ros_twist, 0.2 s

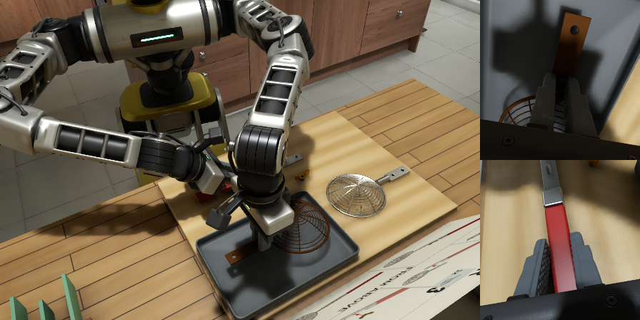R 408 99 892, -15 75 -64, 98 21 1, 23. L 595 83 923, -1 0 -100, -97 -22 1, 11. Base. Camera 952 -34 1468, -71 18 -69, 29 96 -5

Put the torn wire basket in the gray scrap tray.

right_twist: {linear: {x: 0.000, y: 0.000, z: 0.000}, angular: {x: 0.00, y: 0.00, z: 0.00}}
right_gripper: {position: 0.000}
left_twist: {linear: {x: 0.001, y: -0.003, z: -0.002}, angular: {x: 0.00, y: 0.00, z: 0.00}}
left_gripper: {position: 0.000}
cmd_vel: {linear: {x: 0.000, y: 0.000}, angular: {z: 0.00}}
